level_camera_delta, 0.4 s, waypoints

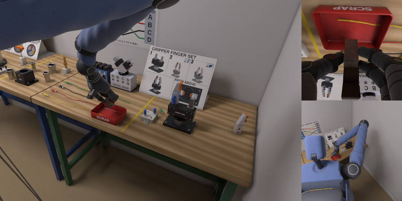R -188 567 882, 20 87 45, -90 -2 43, 21, tips 0 -24 176, 15 19 178, -15 19 178. Base. Camera 673, 3 54 84, 100 -5 0

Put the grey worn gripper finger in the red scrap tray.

R501513500500500500485t500519492i500484494m500485494 B500500500
